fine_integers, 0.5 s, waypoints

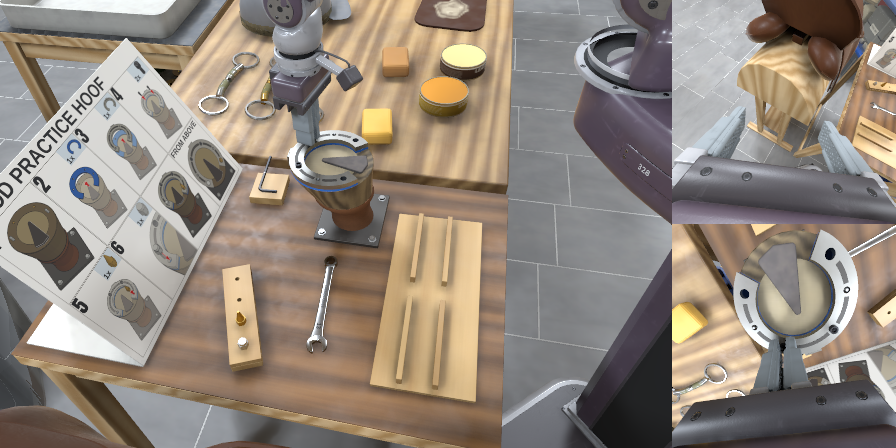R 297 -536 152, 0 0 -100, 83 56 0, 8. L 358 201 298, 69 -28 -67, -37 -93 0, 94. Base. Camera 590 100 699, -31 -60 -74, -86 51 -5
29725,-53574,15172,14668,27756,-29,802,35763,20114,29751,26854,-5212,11989,9400,0,0,0

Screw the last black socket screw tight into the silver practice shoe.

29743,-53561,15071,27020,16032,-32,0,35725,20150,29757,26852,-5204,11975,9400,-1,6,1
